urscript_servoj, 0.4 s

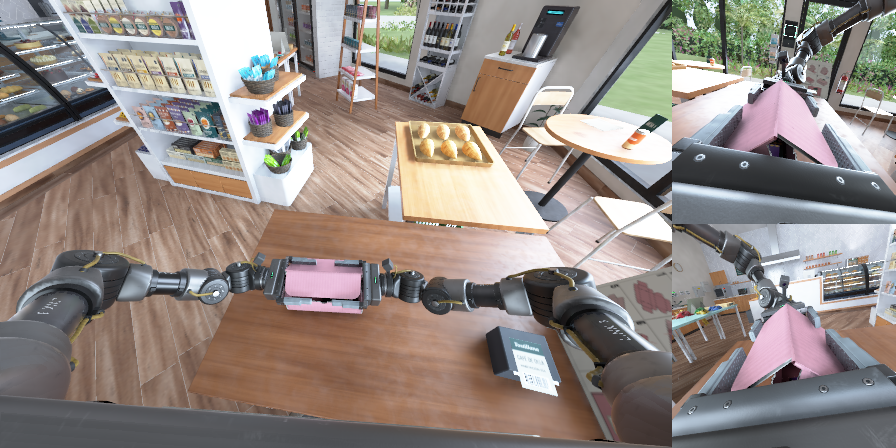R joints 55 29 -112 87 22 32 -128, 446 19 145, 0 100 0, 100 0 7, 110. L joints 56 42 -115 87 26 44 -126, 447 98 145, 0 -100 0, -100 0 -7, 110. Torso joints 840. Base. Camera 129 4 735, 68 4 -73, 6 -100 0
servoj([0.9632, 0.5125, -1.9524, 1.5238, 0.3917, 0.5584, -2.2279]) # right
rq_move(0) # right
servoj([0.9830, 0.7287, -2.0028, 1.5270, 0.4532, 0.7728, -2.2025]) # left
rq_move(0) # left
set_torso([0.840])
set_base([0.000, 0.000, 0.0000])

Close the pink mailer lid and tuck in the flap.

servoj([0.9819, 0.5232, -1.9537, 1.5262, 0.3600, 0.5475, -2.1931]) # right
rq_move(53) # right
servoj([1.0066, 0.7350, -2.0100, 1.5215, 0.4157, 0.7646, -2.1765]) # left
rq_move(53) # left
set_base([0.000, 0.000, -0.0004])
